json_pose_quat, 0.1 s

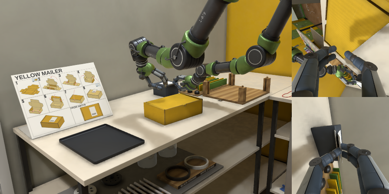R 769 -251 887, 99 1 -14, 14 0 99, 0, tips 0 -5 143, 12 6 146, -12 6 146. L 610 24 950, -44 -51 -74, 80 15 -58, 20, tips 0 19 145, 12 -18 147, -12 -18 147. Base. Camera -402 1020 1306, 72 -63 -28, -67 -74 -5
{"right": {"position": [0.769, -0.251, 0.887], "rotation": [0.459, 0.532, 0.537, 0.466], "gripper": 0.000, "thumb": [0.000, -0.005, 0.143], "index": [0.012, 0.006, 0.146], "middle": [-0.012, 0.006, 0.146]}, "left": {"position": [0.610, 0.024, 0.950], "rotation": [0.031, -0.542, -0.759, 0.360], "gripper": 0.020, "thumb": [0.000, 0.019, 0.145], "index": [0.012, -0.018, 0.147], "middle": [-0.012, -0.018, 0.147]}, "base": [0.000, 0.000, 0.000]}

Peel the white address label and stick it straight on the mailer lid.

{"right": {"position": [0.719, -0.242, 0.928], "rotation": [0.459, 0.533, 0.538, 0.464], "gripper": 0.001, "thumb": [0.000, 0.014, 0.132], "index": [0.012, -0.011, 0.137], "middle": [-0.012, -0.012, 0.137]}, "left": {"position": [0.609, 0.024, 0.951], "rotation": [0.031, -0.542, -0.759, 0.359], "thumb": [0.000, 0.019, 0.146]}}
